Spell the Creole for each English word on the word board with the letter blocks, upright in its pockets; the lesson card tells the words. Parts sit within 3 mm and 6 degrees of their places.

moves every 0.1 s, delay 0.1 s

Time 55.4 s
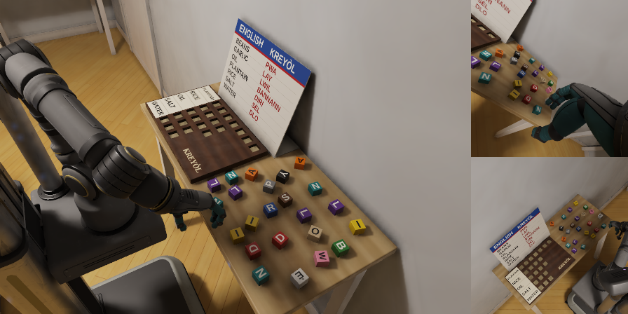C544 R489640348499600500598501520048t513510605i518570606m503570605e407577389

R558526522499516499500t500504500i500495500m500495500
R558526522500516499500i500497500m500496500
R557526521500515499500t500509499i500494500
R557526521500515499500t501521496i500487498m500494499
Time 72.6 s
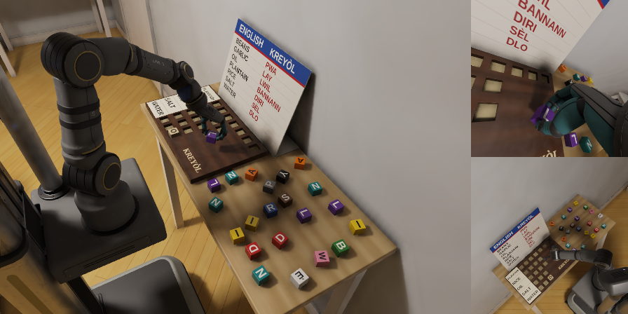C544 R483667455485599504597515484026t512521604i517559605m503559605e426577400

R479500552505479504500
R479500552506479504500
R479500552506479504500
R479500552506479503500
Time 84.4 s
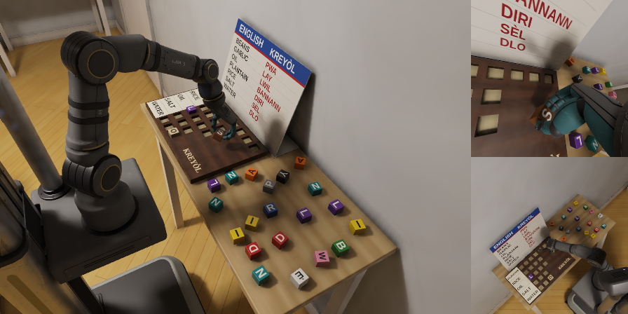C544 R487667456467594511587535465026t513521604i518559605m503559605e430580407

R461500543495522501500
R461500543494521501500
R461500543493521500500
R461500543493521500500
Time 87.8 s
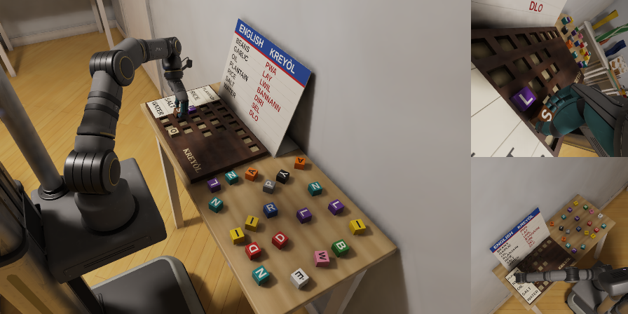C544 R453678495479598507547516413026t512519605i517557605m504558605e425606441

R495504500496500486500
R498502500
hold
hold
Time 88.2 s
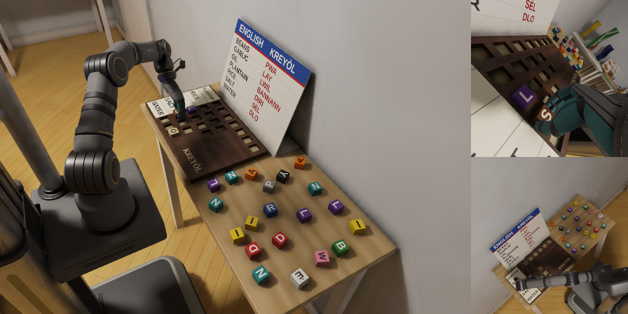C544 R452679496494600503549506413026t513519605i517557605m504558605e420609443

hold
R499502499498500496500t501506499i500497499m500499499
R498503500497500492500t499500500i500499500m500499500
R498503500497500492500t500499500i500501500m500501500
Rt500499500i500502500m500502500
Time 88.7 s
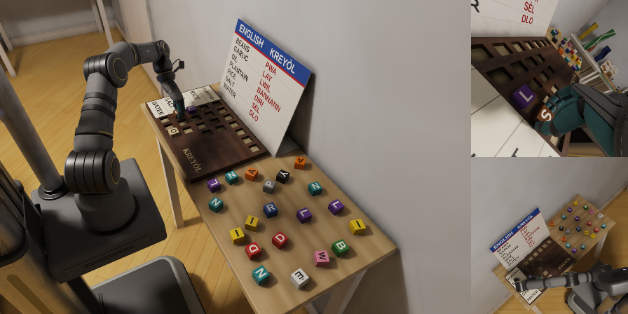C544 R451680496500600500549500413027t513518605i517558605m504558605e418611444

Rt500498500i500503500m500503500
Rt500498500i500503500m500503500
Rt500496499i500505500m500504500
R500499500t500498499i500503500
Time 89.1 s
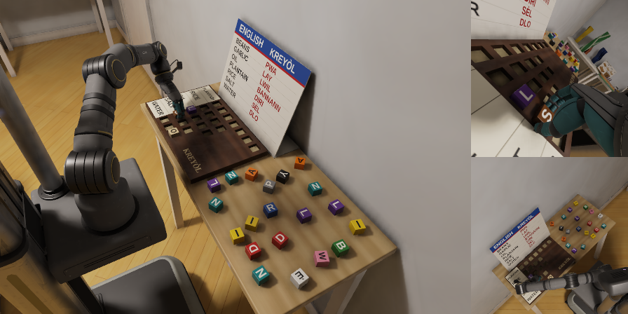C544 R451680496502600500549499413033t513516605i518561605m504561605e418611444

R500494500
R501488499
R504481495
R508478488
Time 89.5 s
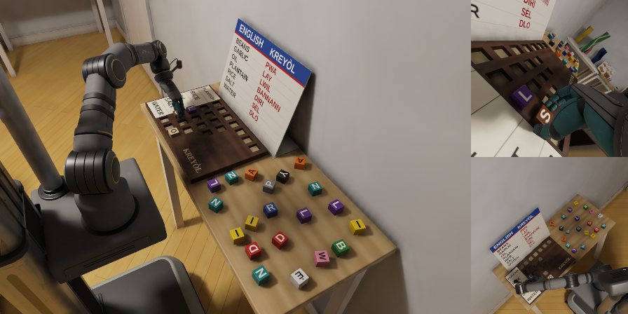C544 R451677496502600500549499413037t513514604i518564605m504563605e418609443

R516480476
R523485465
R530490455500499500500
R533494450
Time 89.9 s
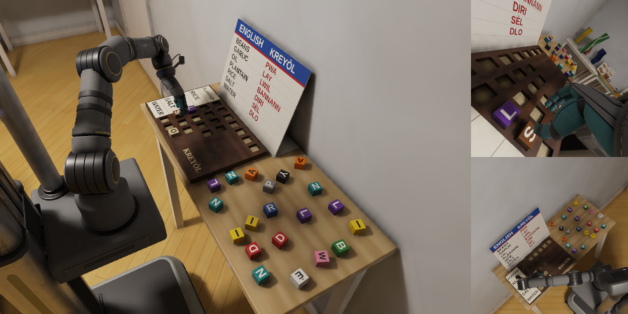C544 R457671486502600500549499413037t513514604i518564605m504564605e419598436

R535497448500498501500
R536498447
R536499447
R536499447499499500500
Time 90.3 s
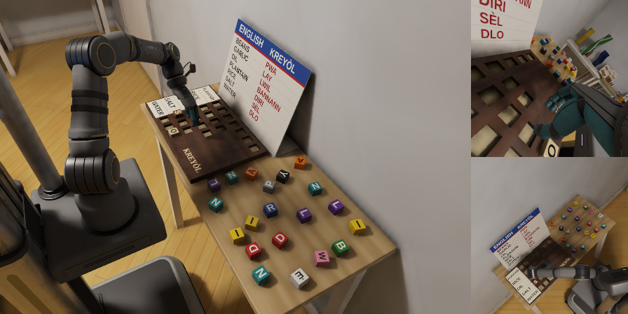C544 R470670468501600501551500414037t513514604i518564605m504564605e422588424

R535499447
R535499447499499500500
R535499447500499500500
R536500448500499500500
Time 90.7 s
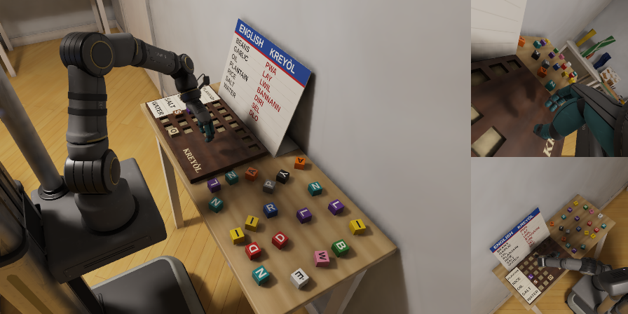C544 R482670448501600500552500414037t513514604i518564605m504564605e425583415

R536502447500499500500
R535505449499499500500
R530511455499499500500
R525516463500499500500
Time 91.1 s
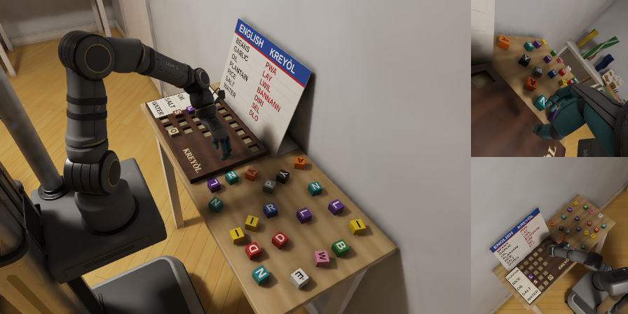C544 R495671429500600500553500415037t513514604i518564605m504564605e428581409

R516518475500499500500
R509516486500499500500
R504511495
R502506498
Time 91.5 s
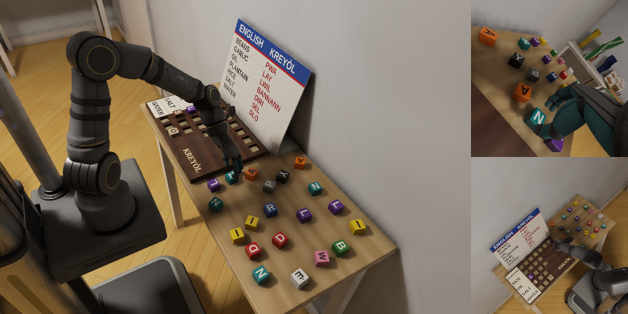C544 R500677421500600500554500416037t513514604i518564605m504564605e431582411

hold
hold
hold
R500509501t500505500i500495500m500495500
R500517501
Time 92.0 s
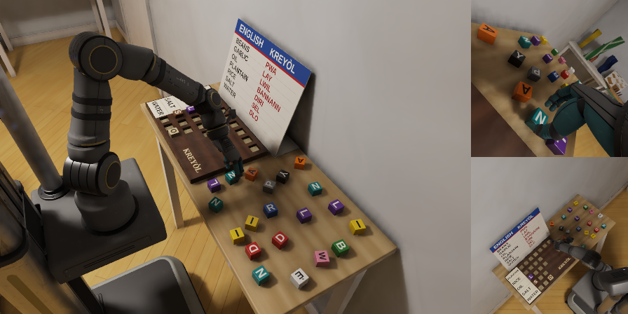C544 R500678420500600500554500416037t513514604i518564605m504564605e431582411

R500516501t500505500i500494500
Rt500504500i500494500m500496500
Rt500499500i500499500m500495500
Rt500501500i500498499m499500500
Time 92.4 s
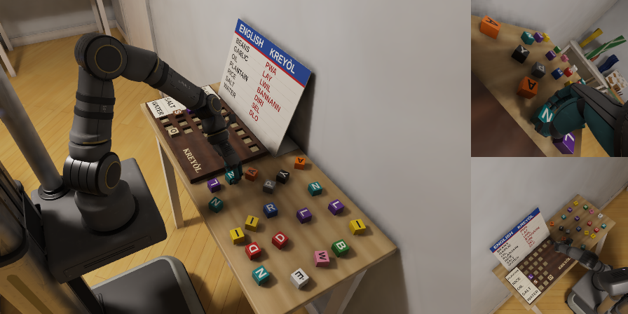C544 R500683421500600500554500416027t513518604i518558606m504558605e432584415

R500498500t500506499i500496499
R501495500t501512498i500493498m500500499
R501487499t501512498m501497499
R501480499i500492498m501496499
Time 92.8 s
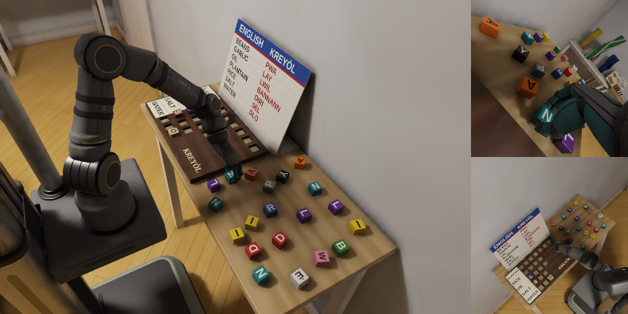C544 R500682421500600500554500416026t513519604i518557605m503559605e431583413

R500476499
R500477500m500496499
R500485500
R501493500
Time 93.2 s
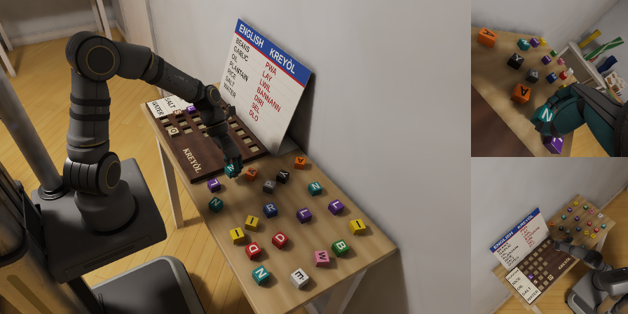C544 R500674421500600500554500416026t513519604i518557605m504558605e430580408

hold
hold
hold
hold
R502495502500496499500
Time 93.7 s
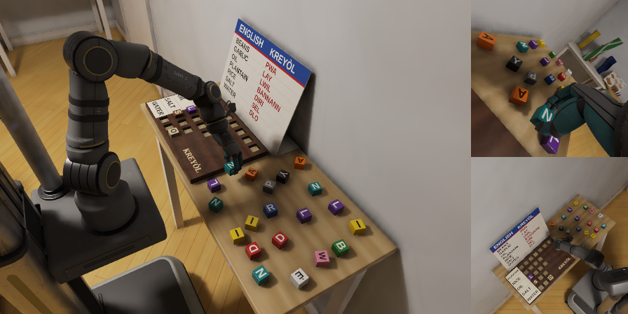C544 R500673421500600500554500416026t513519604i518557605m504558605e430580408

R503490505500491498500
R505488509499485497500
R506490512498480497500
R508493515498478497500t502511497
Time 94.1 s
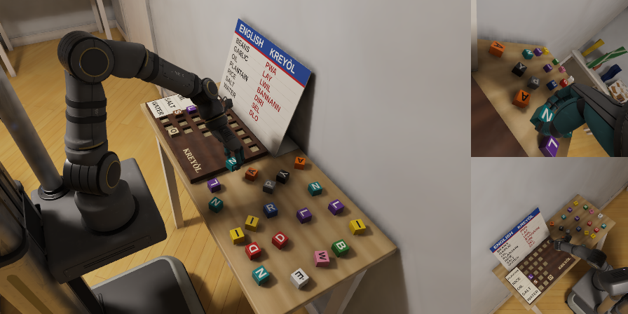C544 R502669424503600499567497426026t513519604i518557605m504558605e428579404

R508495516498478496500
R509496517497478496500
R509497517497477496500
R509498517497477496500
